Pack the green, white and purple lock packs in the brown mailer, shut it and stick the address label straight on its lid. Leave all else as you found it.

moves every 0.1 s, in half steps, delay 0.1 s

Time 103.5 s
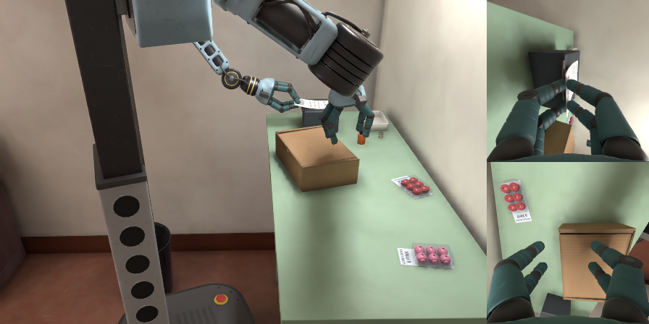C529 R560618501509600502403509478066t518459631i519540631m481541631r481459631e538552426 L537629591594534493534406497000t518504630i519492630m481493630r481505630e441549608

L498438494
L497436486
L500442468500498500500
L497454446500494500500
L495468422499492498500
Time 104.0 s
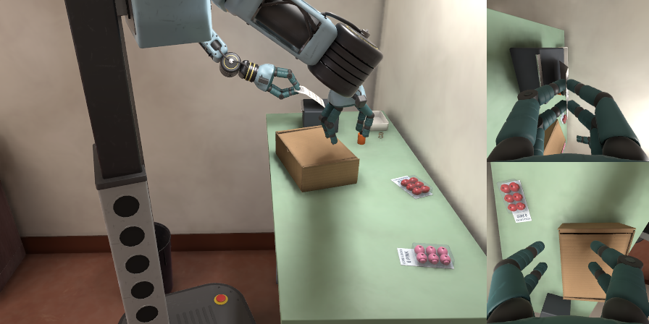C529 R560618501509600502403509478066t518459631i519540631m481541631r481459631e538552426 L537617588594535494535406497000t518504630i519492630m481493630r481505630e438542612

L494482401499488498500
L493494386499488498500
L493500378500486500500
L492502376500486500500
L492500376500486500500e529572448
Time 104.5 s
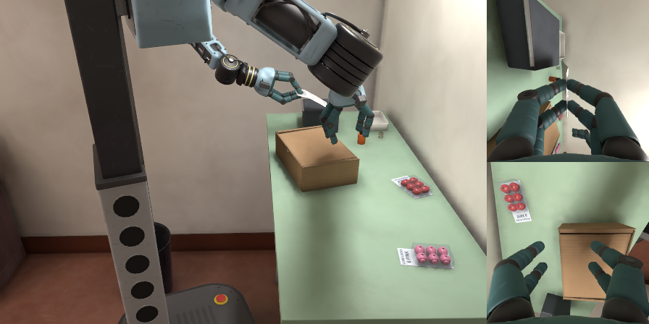C529 R560618501509600502403509478066t518459631i519540631m481541631r481459631e538552426 L536615567594534502534406501000t518504630i519492630m481493630r481505630e439549608

L490500377500486500500
L493500378500486500500
L493502378500486500500
L493502378500486500500
L491502379500486500500
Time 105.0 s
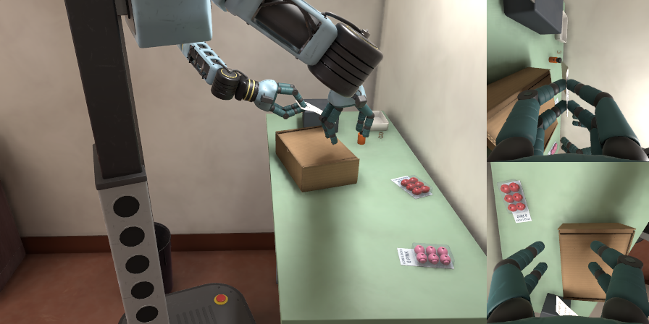C529 R560618501509600502403509478066t518459631i519540631m481541631r481459631e538552426 L535615541593534512534406504000t518504630i519492630m481493630r481505630e445565595

L492502382500486500500
L492506395500488500500
L494510413500490500500
L494512439
L496512463500496500500
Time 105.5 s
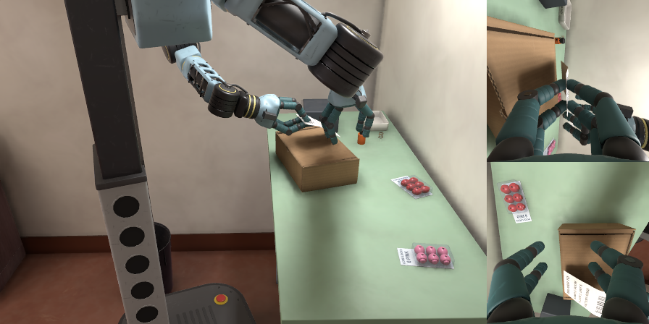C529 R560618501509600502403509478066t518459631i519540631m481541631r481459631e538552426 L534617519592534521533406507000t518504630i519492630m481493630r481505630e449577574

L497510484
hold
hold
L498500501
hold
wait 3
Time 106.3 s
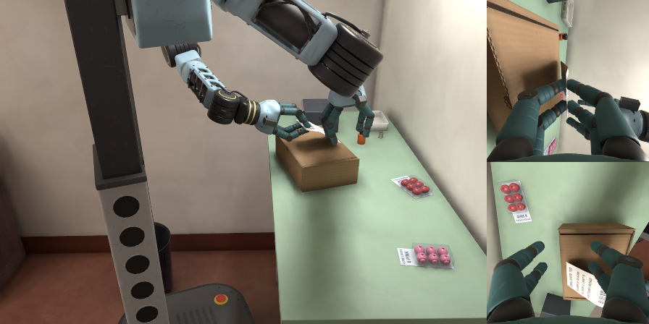C529 R560618501509600502403509478066t518459631i519540631m481541631r481459631e538552426 L534618516591534523533406508000t518504630i519492630m481493630r481505630e450579569

L496500501
L497500503
Li500511495m500510496
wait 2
R497500505r500501500 L497502499
R498502513t500505500i500493500m500493500r500508500 L497504499
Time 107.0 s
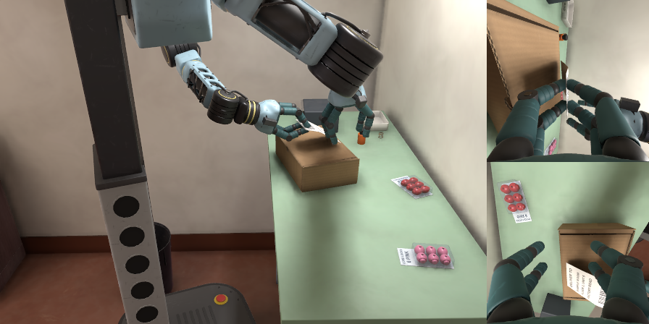C529 R560618501509600502403509478066t518459631i519540631m481541631r481459631e538552426 L534618516591534522533406508000t518504630i519492630m481493630r481505630e450579569

R500506525t500502500i500499500m500498500r500502500 L497508499499502503500
R500510538500498500500t500506499i500490499m500490499r500510499 L498512501
R502514550t500499500i500502500m500502500r500498500 L496516501498502507500
R501516559t500499500 L494518500497502509500e506498504
R502516563 L491520499497502516500
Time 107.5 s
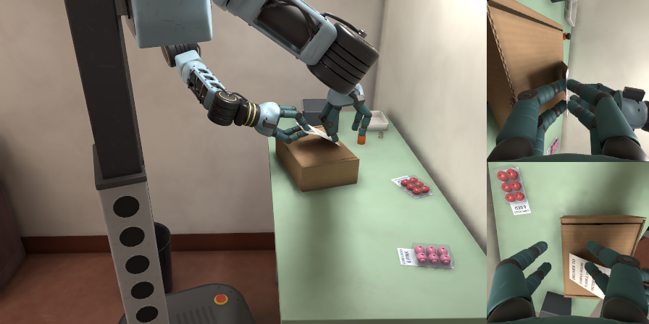C529 R560621508508600502403508477057t518463631i519536631m481536631r481465631e538553432 L534621516591536521535407508000t518504630i519492630m481493630r481505630e450579569

R502516563 L491518499496500518500
R502518556499498498500m500501500 L491518499495500523500
R501520548 L493514498495500523500
R499522536 L495510497496500520500
R499524523502498499500 L495506497496500514500
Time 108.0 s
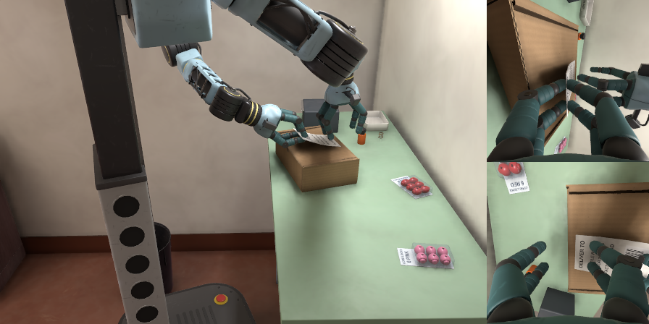C529 R561625520508600501403508477061t518461631i519539631m481539631r481461631e537554446 L532625516584550520549413511000t518504630i519492630m481493630r481505630e450579570

R497524511
R499522503 L497502499499500504500
R498518501
R497514499
R497510499
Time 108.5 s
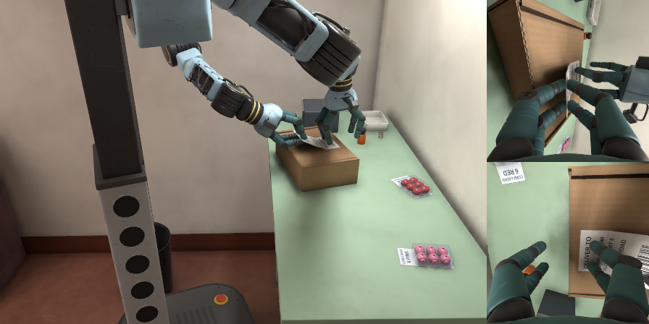C529 R561630522508600502403509476061t518461631i519539631m481539631r481461631e535555450 L532626515582555519553416512000t518504630i519492630m481493630r481505630e450578570

R497510499
hold
hold
hold
Lt500496499i500506498m500506498r500495498
Lt500499500i500499500m500499500r500501500
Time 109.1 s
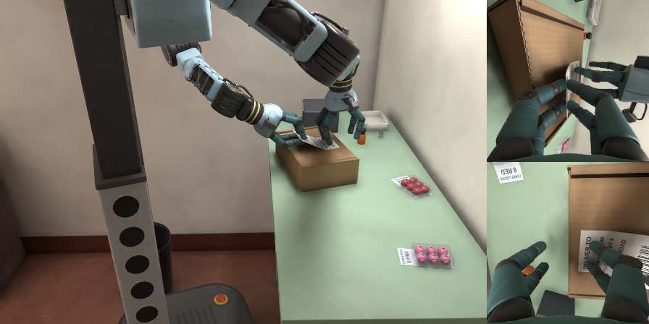C529 R561630522507600502403508476061t518461631i519539631m481539631r481461631e535555451 L532626515582554519553416512000t518504630i519492630m481493631r481505630e450578570

Lt500502500i500498500m500498500r500502500
Ri500501500 Lt500504500i500496500m500496500r500504500
Rm500501500 Lt500510500i500492500m500493500r500508500
Li500491500m500493500
Li500491500m500495500
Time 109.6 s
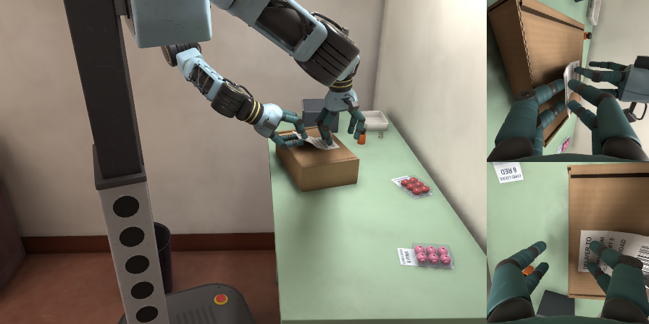C529 R561630522507600502403508476061t518461631i519539631m481539631r481461631e535555451 L532626515582555519553416512004t518509631i519488631m481489631r481509631e450578570

Li500493500m500498500
hold
Ri500501501
hold
Rm500501501 Li500500501
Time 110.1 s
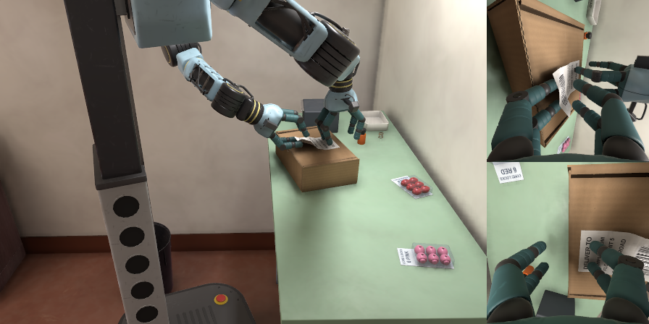C529 R561630522507600502403508476061t518461631i519539631m481539631r481461631e535555451 L532626515582554519553416512020t518515631i519479631m481484631r481515631e450578570

Li500501501
Li500502501
hold
L496500501i500502500
L494500500
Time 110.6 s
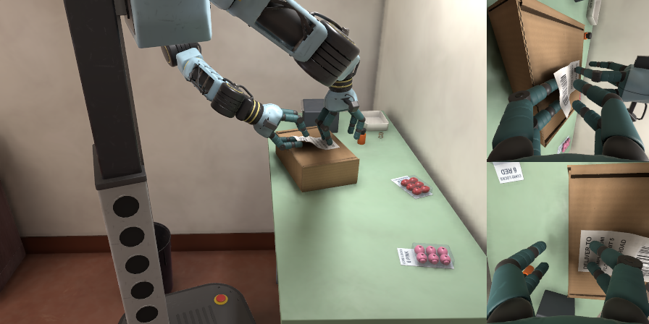C529 R561630522507600502403508476061t518461631i519539631m481539631r481461631e535555451 L532626515582554519553416512018t518515631i519481632m481484631r481515631e450578570

L484500497
L477498495
L470498493i500501499m500501500
L464498493
Ri500496501m500496500 L459500491i500502499
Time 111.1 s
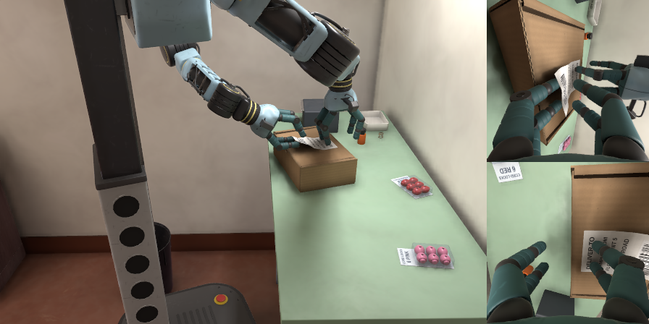C529 R560630523507600502403507476066t518461631i519543631m481543631r481461631e535555451 L529626515582554519553416512017t518515631i519482632m481484631r481515631e449579570

Ri500494501m500494500 L454500488
Ri500492500m500493500 L456500489
Ri500489500m500493500 L463498491
Ri500488500m500493500 L475498494i500501498
Ri500487500m500496500
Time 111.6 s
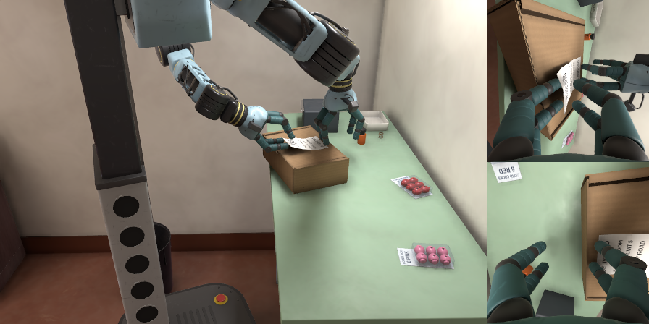C529 R560630523507600502403507476069t518461631i519546631m481541631r481461631e535555451 L522626513582554519553416512016t518515631i519483632m481485631r481515631e445579570

hold
hold
Li500499500
Ri500495501m500500501
Li500499501
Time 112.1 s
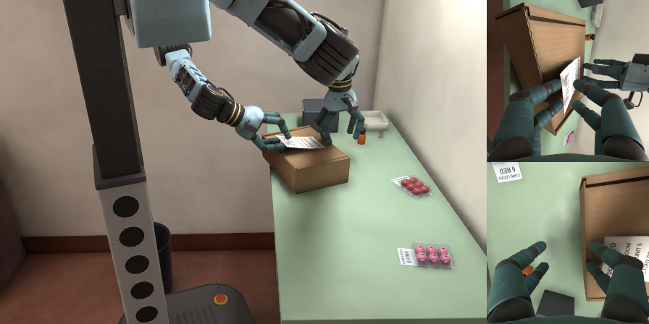C529 R560630523507600502403507476061t518461631i519538631m481537631r481461631e535555451 L520626513582554519553416512015t518515631i519484630m481485631r481515631e444579570

Rm500501501 Li500499501
L501500497i500499501
hold
Rm500502501 Li500500501
L500500500
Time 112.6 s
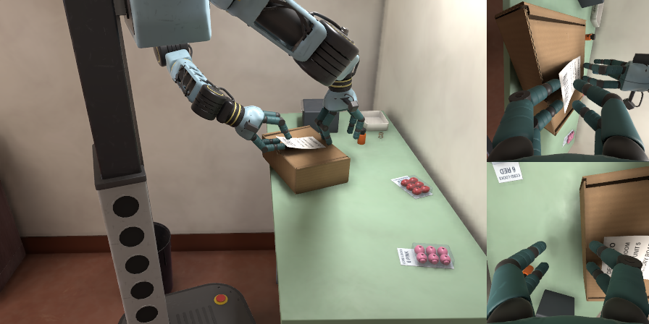C529 R560630523507600502403507476061t518461631i519539631m481537631r481461631e535555451 L520626513582554519553416512017t518515631i519482631m481485631r481515631e444579570

Rm500502500
hold
Ri500495500m500503500
R501506497
R501502497i500496500
R499494498 Li500500499
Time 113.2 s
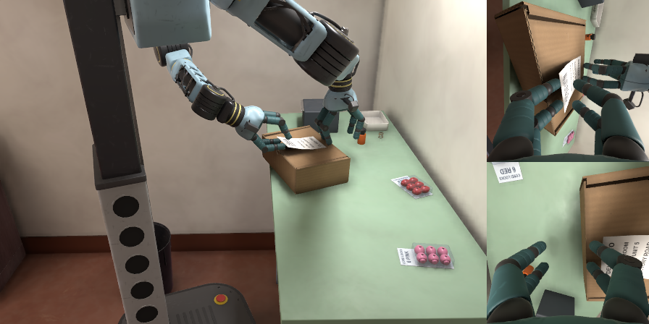C529 R561630523507600502403507476061t518461631i519539631m481538631r481461631e535555451 L520626513582554519553416512017t518515631i519482632m481485631r481515631e444579570

R491484499501496497500m500504500
R477478501501492497500i500498500m500502500
R459478503499486498500i500502500m500499500
R451488504499484498500i500503500
R456502500500486500500i500503500
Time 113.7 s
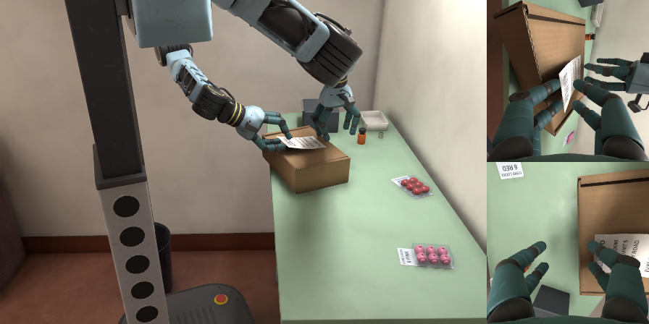C529 R557627523509600503405509471058t518461631i519536631m481540631r481461631e536555449 L520626513582555519553416512016t518515631i519482631m481485631r481515631e444579570

R468514498
R482520498
R491520499i500501500 Li500501500
R497516499
R497510499
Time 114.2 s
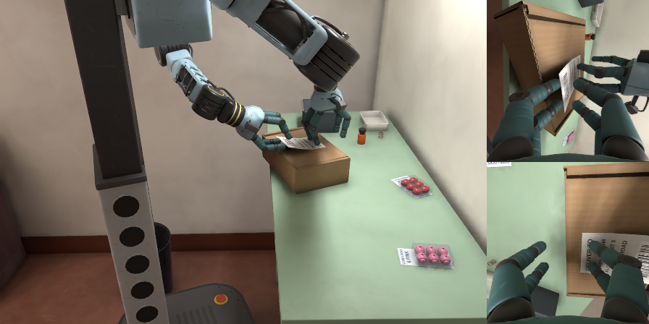C529 R552630523508600503406509466061t518461631i519538631m481539631r481461631e534557448 L520626513582555519553416512016t518515631i519483631m481485631r481515631e444579570

R497508499
Ri500501500
Li500500501
Ri500502500
Rm500501500
